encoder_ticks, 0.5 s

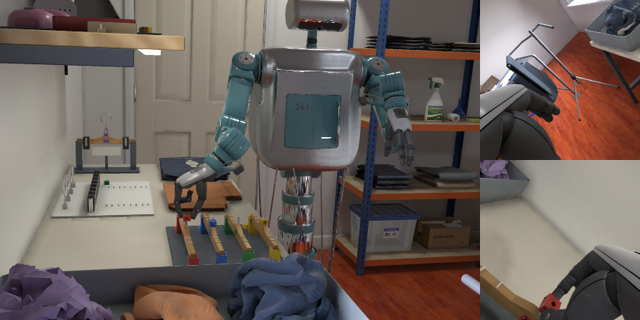R joints 49 15 -6 53 -28 -90 80, 579 -465 116, 3 -11 -99, 5 -99 11, 7, tips 16 30 124, 16 61 125, 6 45 64. L joints 47 4 -25 103 6 -106 26, 545 118 266, 0 0 -100, -100 0 0, 96, tips 15 12 123, 21 -106 124, 4 -106 125. Torso joints 375. Base. Camera 1902 -547 548, -96 16 -21, 15 99 4
2609,2215,1979,2653,1731,1026,2962,7,16,30,124,16,61,125,6,45,64,2584,2096,1769,3219,2121,840,2343,96,15,12,123,21,-106,124,4,-106,125,375,0,0,2048

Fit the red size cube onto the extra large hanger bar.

2608,2211,1978,2623,1728,1051,2979,0,17,38,122,17,55,123,6,45,65,2584,2096,1769,3219,2121,840,2343,96,15,12,123,21,-106,124,4,-106,125,375,0,0,2048
